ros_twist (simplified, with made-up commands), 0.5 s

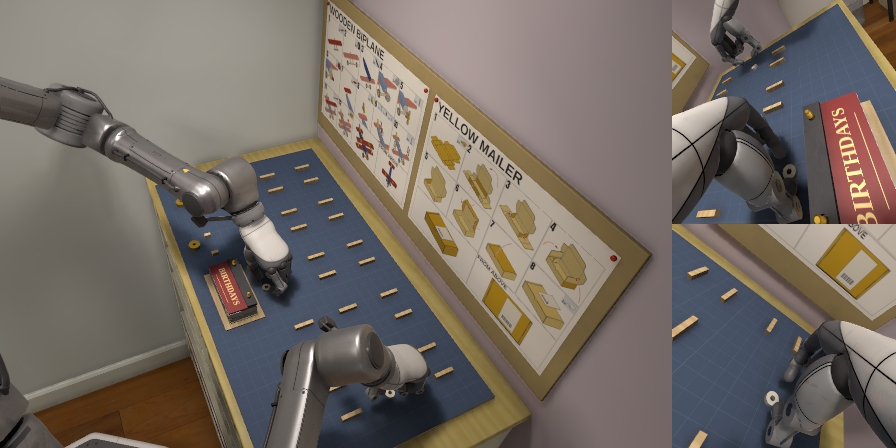R 606 -306 36, 0 0 -100, 99 -16 0, 15, tips 16 29 122, 18 73 123, 7 47 80, -11 44 71. L 540 18 22, 0 0 -100, -22 98 0, 15, tips 16 -29 122, 18 -72 124, 7 -47 80, -11 -44 71. Base. Camera 223 -576 868, 45 55 -70, 81 -58 7

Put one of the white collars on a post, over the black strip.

right_twist: {linear: {x: 0.000, y: 0.000, z: 0.000}, angular: {x: 0.00, y: 0.00, z: 0.00}}
right_gripper: {position: 0.015}
right_thumb: {thumb_x: 0.000, thumb_y: 0.000, thumb_z: 0.000}
right_index: {index_x: 0.000, index_y: 0.000, index_z: 0.000}
right_middle: {middle_x: 0.000, middle_y: 0.000, middle_z: 0.000}
right_ring: {ring_x: 0.000, ring_y: 0.000, ring_z: 0.000}
left_twist: {linear: {x: 0.001, y: -0.001, z: -0.015}, angular: {x: 0.00, y: 0.00, z: 0.00}}
left_gripper: {position: 0.015}
left_thumb: {thumb_x: 0.000, thumb_y: 0.000, thumb_z: 0.000}
left_index: {index_x: 0.000, index_y: 0.000, index_z: 0.000}
left_middle: {middle_x: 0.000, middle_y: 0.000, middle_z: 0.000}
left_ring: {ring_x: 0.000, ring_y: 0.000, ring_z: 0.000}
cmd_vel: {linear: {x: 0.000, y: 0.000}, angular: {z: 0.000}}
